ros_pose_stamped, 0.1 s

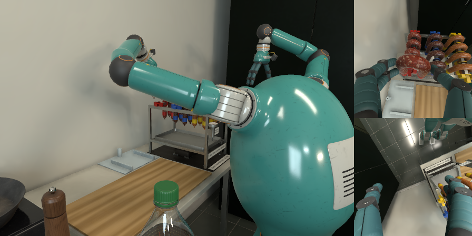R 330 -278 402, 0 0 -100, 0 100 0, 126, tips 0 -75 146, 12 74 147, -12 74 147. L 584 166 405, 34 -65 -68, -90 -44 -4, 64, tips 0 43 145, 12 -40 147, -12 -37 146. Base. Camera -476 757 504, 81 -54 -23, -55 -83 1
right_pose: {position: {x: 0.3296, y: -0.2785, z: 0.4025}, orientation: {x: 0.001, y: 1.000, z: 0.000, w: 0.001}}
right_gripper: {position: 0.1261}
right_thumb: {thumb_x: 0.0000, thumb_y: -0.0749, thumb_z: 0.1456}
right_index: {index_x: 0.0115, index_y: 0.0737, index_z: 0.1467}
right_middle: {middle_x: -0.0115, middle_y: 0.0737, middle_z: 0.1467}
left_pose: {position: {x: 0.5843, y: 0.1661, z: 0.4046}, orientation: {x: 0.772, y: -0.494, z: 0.348, w: 0.195}}
left_gripper: {position: 0.0645}
left_thumb: {thumb_x: 0.0000, thumb_y: 0.0430, thumb_z: 0.1454}
left_index: {index_x: 0.0115, index_y: -0.0402, index_z: 0.1466}
left_middle: {middle_x: -0.0115, middle_y: -0.0369, middle_z: 0.1460}
base: {forward: 0.0000, left: 0.0000, turn_left: 0.000}

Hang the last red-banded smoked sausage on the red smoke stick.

right_pose: {position: {x: 0.3293, y: -0.2787, z: 0.4023}, orientation: {x: 0.001, y: 1.000, z: 0.001, w: 0.001}}
right_index: {index_x: 0.0115, index_y: 0.0736, index_z: 0.1468}
right_middle: {middle_x: -0.0115, middle_y: 0.0736, middle_z: 0.1468}
left_pose: {position: {x: 0.6076, y: 0.1315, z: 0.4007}, orientation: {x: 0.771, y: -0.493, z: 0.353, w: 0.195}}
left_gripper: {position: 0.0495}
left_thumb: {thumb_x: 0.0000, thumb_y: 0.0254, thumb_z: 0.1432}
left_index: {index_x: 0.0115, index_y: -0.0253, index_z: 0.1444}
left_middle: {middle_x: -0.0115, middle_y: -0.0268, middle_z: 0.1449}
